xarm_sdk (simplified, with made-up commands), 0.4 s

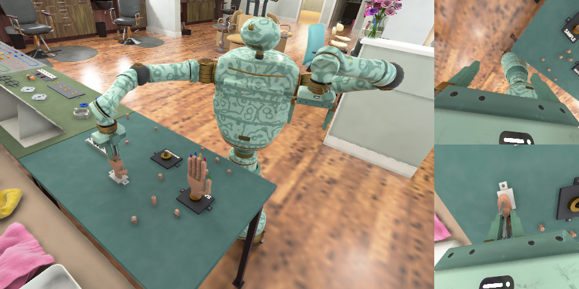R 540 -474 121, 0 0 -100, -92 39 0, 17. L 391 222 343, 0 1 -100, 0 -100 -1, 110. Base. Camera 1187 72 749, -80 -16 -58, -25 97 7
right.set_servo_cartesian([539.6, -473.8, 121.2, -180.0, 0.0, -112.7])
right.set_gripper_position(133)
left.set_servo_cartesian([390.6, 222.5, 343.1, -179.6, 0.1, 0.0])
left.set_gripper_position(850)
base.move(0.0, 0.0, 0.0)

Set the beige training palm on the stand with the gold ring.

right.set_servo_cartesian([538.1, -473.6, 160.3, -180.0, 0.0, -112.7])
right.set_gripper_position(1)
left.set_servo_cartesian([390.8, 222.4, 343.0, -179.6, 0.1, 0.0])
